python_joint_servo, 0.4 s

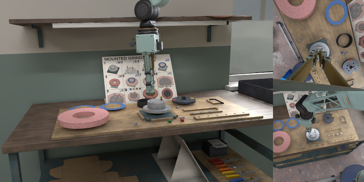R joints -45 34 98 -1 49 -14, 587 540 148, 0 -3 -100, 86 -51 1, 6. Torso joints 25. Base. Camera -508 852 381, 95 -21 -21, -23 -97 -3
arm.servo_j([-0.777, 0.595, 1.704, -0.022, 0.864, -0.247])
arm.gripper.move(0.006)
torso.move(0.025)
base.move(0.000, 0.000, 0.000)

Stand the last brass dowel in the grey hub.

arm.servo_j([-0.780, 0.612, 1.715, -0.002, 0.813, -0.248])
arm.gripper.move(0.000)
